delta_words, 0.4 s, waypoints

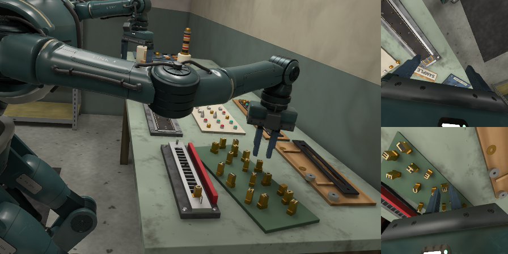R 231 338 759, 0 100 -1, 99 0 -12, 22. L -173 267 1277, -1 100 0, -83 0 56, 110. Base. Camera 1201, 5 36 93, 99 -14 0

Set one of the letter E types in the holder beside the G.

R left 2 down 28 near 1 tipaway 0 B500500500
